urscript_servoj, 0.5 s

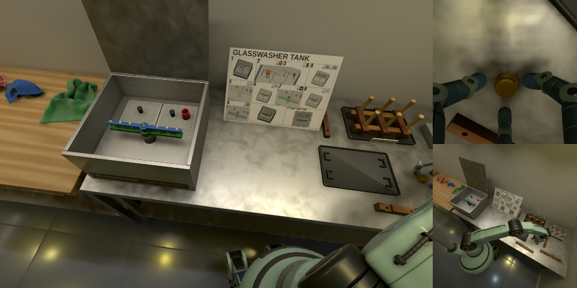R joints 67 65 58 9 55 -64, 227 -613 32, 0 0 -100, 99 -14 0, 49, tips 0 -33 147, 28 16 147, -28 16 146. Torso joints 280. Base. Head -8 58. Camera 41 200 736, 52 -7 -85, -14 -99 0
servoj([1.1749, 1.1284, 1.0125, 0.1550, 0.9584, -1.1241])
rq_move(167)
set_thumb([0.000, -0.033, 0.147])
set_index([0.028, 0.016, 0.147])
set_middle([-0.028, 0.016, 0.146])
set_torso([0.280])
set_base([0.000, 0.000, 0.0000])
set_head([-0.1402, 1.0121])

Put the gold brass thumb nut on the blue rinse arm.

servoj([1.1723, 1.1506, 1.0067, 0.1571, 0.9401, -1.1246])
set_thumb([0.000, -0.034, 0.147])
set_index([0.028, 0.016, 0.146])
set_middle([-0.028, 0.016, 0.147])
set_base([0.000, 0.000, 0.0002])
